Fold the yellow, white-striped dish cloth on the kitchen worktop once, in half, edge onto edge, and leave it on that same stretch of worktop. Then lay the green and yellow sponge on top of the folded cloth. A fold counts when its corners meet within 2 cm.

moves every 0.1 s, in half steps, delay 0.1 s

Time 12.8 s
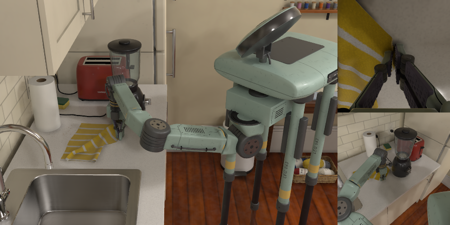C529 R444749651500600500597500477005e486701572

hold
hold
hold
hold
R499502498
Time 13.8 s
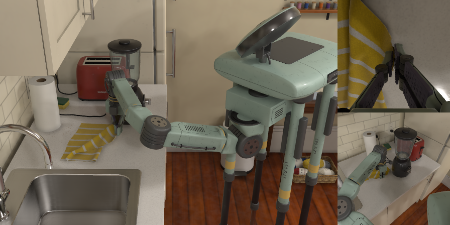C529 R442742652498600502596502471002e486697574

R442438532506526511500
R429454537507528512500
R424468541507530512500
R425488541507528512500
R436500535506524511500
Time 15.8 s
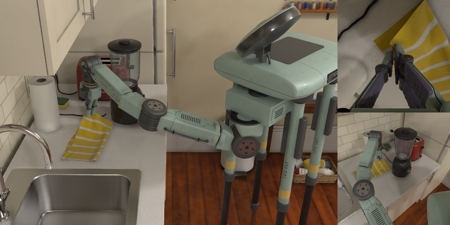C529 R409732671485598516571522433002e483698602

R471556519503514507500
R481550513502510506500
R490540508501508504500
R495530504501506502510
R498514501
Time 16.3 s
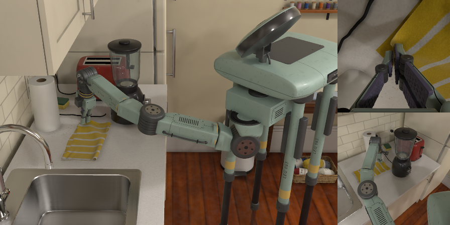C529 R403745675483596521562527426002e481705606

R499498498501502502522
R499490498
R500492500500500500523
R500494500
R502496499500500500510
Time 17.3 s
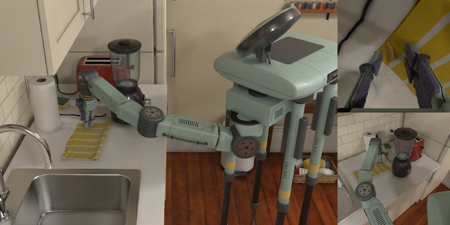C529 R403746675482596522561528426038e481705603

R478500527512500508487
R475500531512500508500
R476502528510500509500
R484508521507500506500
R493510509503500503511
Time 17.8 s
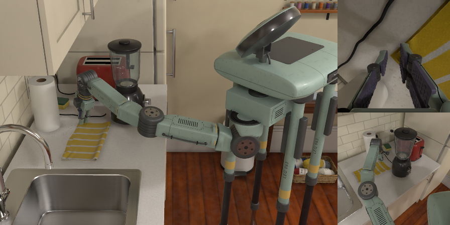C529 R398746682476592530558539429022e481707607

R500490500
R505464492501500502523
R510452488
R513458484500500500534
R515464482
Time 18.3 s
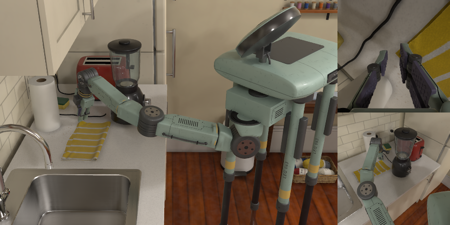C529 R398741682474591532557541429023e481705605

R514468480
R510478486
hold
hold
hold
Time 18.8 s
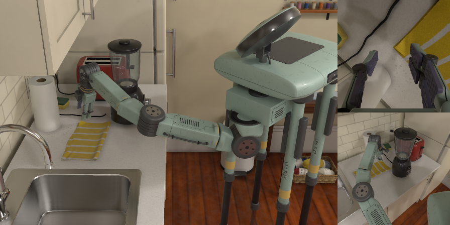C529 R401734679474591532557541429056e481702600

R509496484501486497506
R516492468502470495512
R517490460502464495500
R518492461502466493509
R520492461502464493500
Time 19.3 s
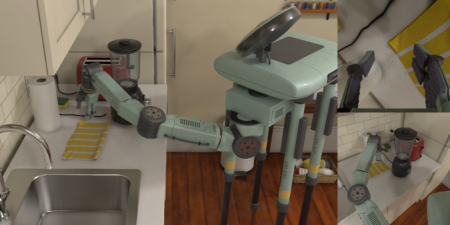C529 R403733674471592528569540440068e482700594

R520490461502464493508
R519490459502464495500
R517490460502466495509
R517490460502466493500
R519492465502468493500e508492476
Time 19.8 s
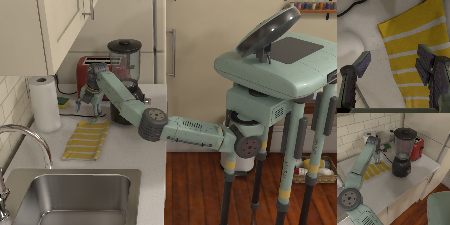C529 R408731663468593520586537466082e484697583

R511496479500480496500e505498485
Re502502495
hold
R501500502500500500500
hold
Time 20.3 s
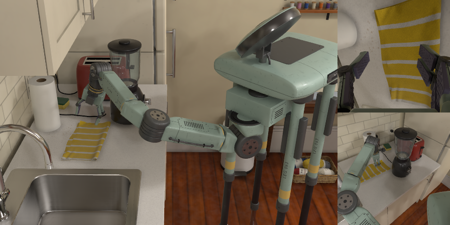C529 R411730658468593516592535480084e485696580

hold
R501498519515492499500
R499496539528484500500
R497496548534480500500
R492496548534480500500
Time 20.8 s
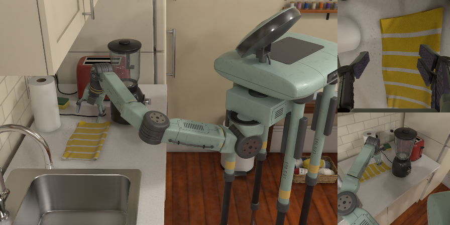C529 R411729663466591525593537492084e485697579

R490496548534480500500
R487496550535480502503
R483498553535478502500
R479500553534480500500
R476500556534480500500
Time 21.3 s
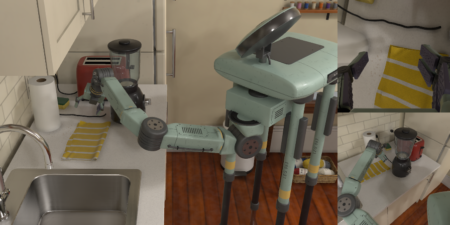C529 R407728677459580545591535521088e484703578

R472502555535480502500
R467506559535478502500
R460508560535478502500
R455510564535480502500
R451512563535480502500
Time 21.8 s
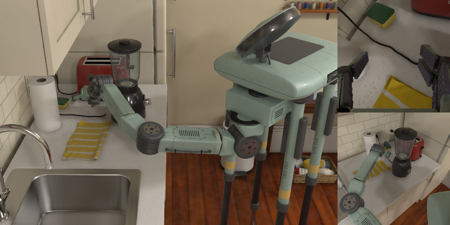C529 R398729692449564558585525547088e481711584

R444518568535478502500
R437522571535478502503
R429528573533478503500
R425530573533480503500
R432528564529484502500
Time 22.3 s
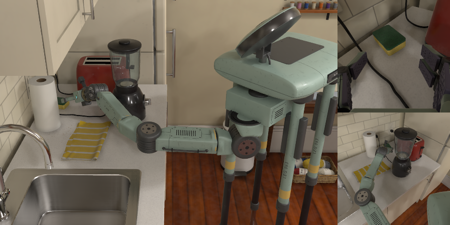C529 R382735709437545564574508567091e479720600

R445526546520486501500
R469516525511492502500
hold
R495500498501498502500
hold
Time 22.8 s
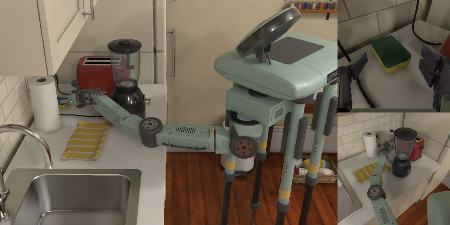C529 R373739718432536564569499573091e481725617

R500500500
hold
hold
R488512509501492502497
R478522517501484504500
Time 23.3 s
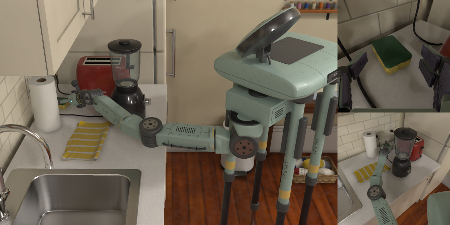C529 R373739718431535564568500573091e481725617

R476530522503482503500
R478528521503484503500
R482524520
R488518515501496502500
R494510507
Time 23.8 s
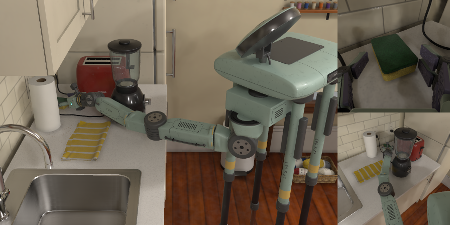C529 R367745723424533556559500581088e485726632

R497504503500498500500
hold
R500500500500500500461
hold
hold
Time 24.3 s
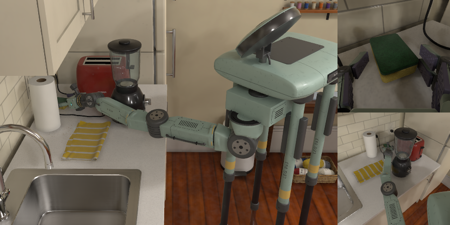C529 R367746723423532556559500581084e487726636

hold
hold
hold
hold
hold
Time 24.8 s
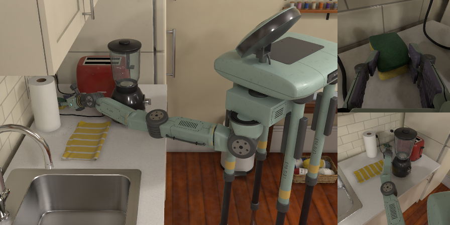C529 R367746723423532556559500581050e487726636

R502498499
R506484493
R512468485500502500500
R519456471500506500500
R528454460500510500500
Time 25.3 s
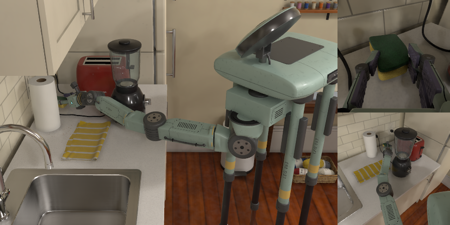C529 R369742721424532556559500581050e485726630

R530460455500512500500
R528468460500512500500
R518482474500510500500
hold
hold
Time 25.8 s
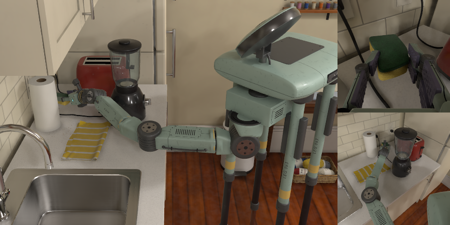C529 R375734712429532562566500575049e480724609

hold
R517494489494500485500
R536490476490498472500
R552482461487496466500
R559488452487492466500
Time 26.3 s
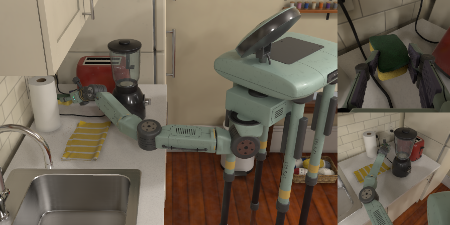C529 R379733709433544560565495576049e479721606

R564490438489486470500
R568492425490480474500
R566496420496476482500
R565500416498474490500
R562504413499472498500
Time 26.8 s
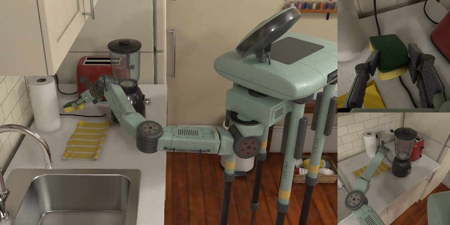C529 R396731692436561547550487585049e480713589

R558506410500472504500
R552508410499474509500
R550512405501474515500
R545514404501474519500
R542518406500476523500
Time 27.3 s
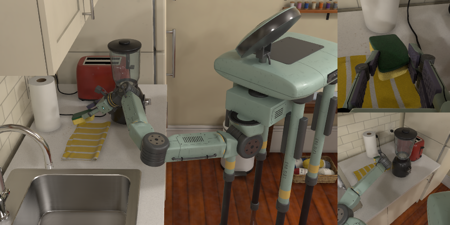C529 R411733668422554530530490595049e486712567

R535522404498482529500
R528528409497488531500
R518534427495494526500
R510538453494498519500
R504538477
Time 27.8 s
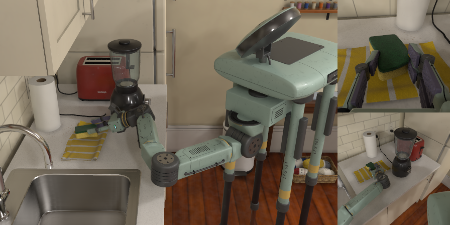C529 R418739647408535520520498598049e495719548

R502532493
R500520500
hold
hold
hold
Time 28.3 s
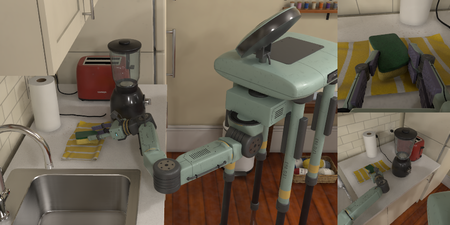C529 R418745645407533519520500598049e497725545

R495484510498506494500e500476500
R491466522497514491500e496456508
R487458545496520489500e490450514
R484464566498526490500e484460527
R479478580500528494500
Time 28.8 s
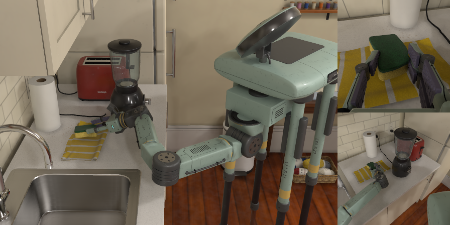C529 R416739652412539528530500595049e496718547

R477490587499530498500
R478504589501530502500
R477518581502526506500
R477534560505520507500e482532532
R479542540504514505500
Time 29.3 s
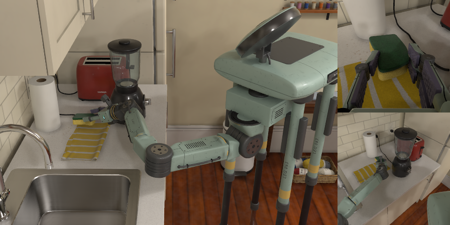C529 R410739673421539548552500585049e489717557

R486538520
R493532509501502502500
R494518502
hold
R500504500500500500500
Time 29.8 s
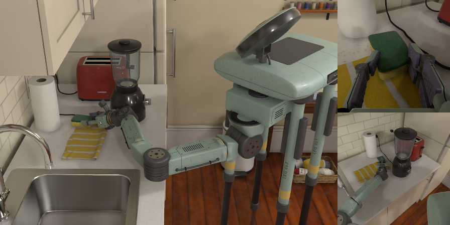C529 R407746677423536552556500583050e488724561

R500500500
R500480494499496496500
R503460484495492493500
R512450464495484493500e508446486
R520454439495476493500e516450473
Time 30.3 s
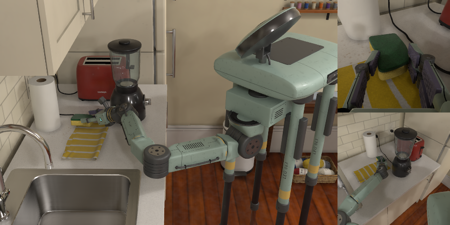C529 R408741675422539549553500585050e488720561

R525470423498472494500e521466464
R527488413499472498500e525484459
R529504410501472502500
R528514415502472506500
R524520431503476507500
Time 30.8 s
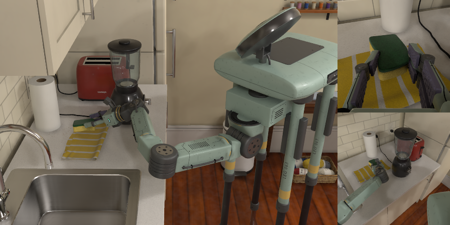C529 R415736654413541528531500595049e493713551

R517522449501482508500
R510516471500490506500
hold
hold
hold
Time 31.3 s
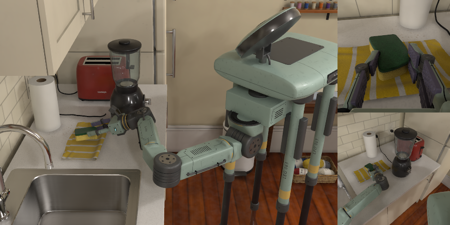C529 R418740645409536519521500598049e497718546

hold
R500512500501500502500
R502524499501500504500e501512497
R502528499501500504500
R500520500501500504538
R500512500
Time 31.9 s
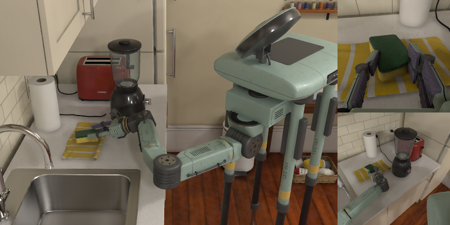C529 R418743645408534520521500598049e497720545

hold
hold
hold
hold
hold
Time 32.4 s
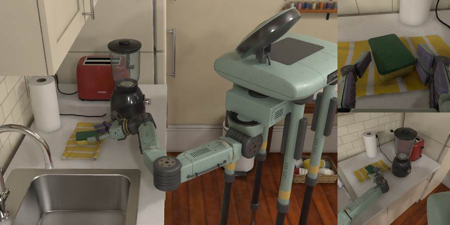C529 R418745645408533520521500598087e497722545

hold
R500496500500500500503
R506476500499500498500
R512450498498500494507
R521428494498500488500
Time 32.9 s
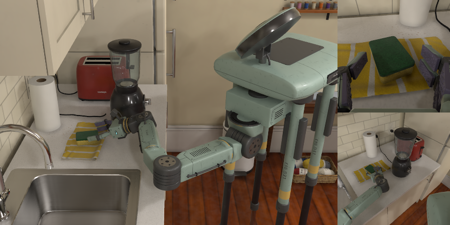C529 R419742645408534520521500598092e497721545

R530416493496500484504e511424496
R537410490494500479500
R540412492494500472500
R536428493494500472500
R530442495495500476500
